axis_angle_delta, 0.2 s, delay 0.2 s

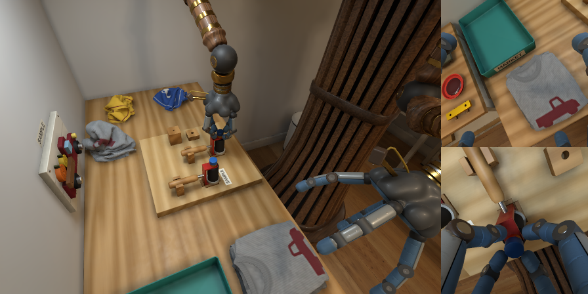R 501 -185 139, 1 0 -100, -100 -7 -1, 37, tips 0 -28 179, 28 0 179, 0 28 179, -28 0 179. L 603 324 275, 62 -29 -73, -16 -96 24, 195, tips 0 110 179, 110 0 179, 0 -110 179, -110 0 179. Base. Camera 923 337 699, -46 -56 -69, -79 61 3

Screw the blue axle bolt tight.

right position: 0.0 0.0 0.0; rotation: -0.01 0.01 1.00 46.2; gripper: 3.6; thumb: 0.0 0.0 0.0; index: 0.0 0.0 0.0; middle: 0.0 0.0 0.0; ring: 0.0 0.0 0.0
left position: 0.0 0.0 0.0; rotation: -0.59 -0.75 -0.30 0.1
base: 0.0 0.0 0.0
